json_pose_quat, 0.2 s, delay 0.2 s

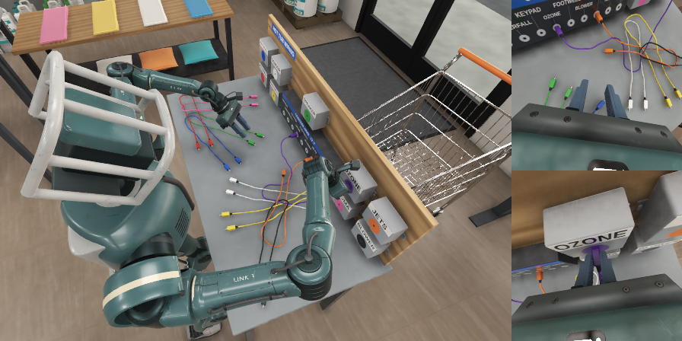R 637 -38 1034, 63 1 -78, 1 -100 0, 14. L 422 337 999, 50 -41 -76, -64 -77 -1, 32. Base. Camera 194 -403 1824, 20 54 -82, 94 -34 1
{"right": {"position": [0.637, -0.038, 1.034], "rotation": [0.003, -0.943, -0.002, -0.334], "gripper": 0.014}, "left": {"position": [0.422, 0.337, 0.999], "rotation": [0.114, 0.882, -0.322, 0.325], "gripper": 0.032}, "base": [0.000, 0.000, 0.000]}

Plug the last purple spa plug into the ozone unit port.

{"right": {"position": [0.637, -0.038, 1.035], "rotation": [0.007, -0.943, -0.001, -0.334], "gripper": 0.026}, "left": {"position": [0.423, 0.337, 0.999]}}
